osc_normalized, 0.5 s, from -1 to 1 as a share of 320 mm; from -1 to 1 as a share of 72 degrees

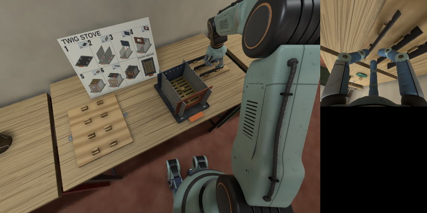R 567 -173 71, 11 -32 -94, 94 33 0, 26, tips 0 -21 147, 18 10 146, -18 10 146. Camera 41 202 615, 47 -6 -88, -12 -99 0

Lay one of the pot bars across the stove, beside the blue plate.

[0.000, 0.003, -0.055, -0.006, 0.010, 0.008, 0.77, 0.000, 0.014, -0.003, -0.016, -0.007, -0.001, 0.014, -0.007, -0.001]
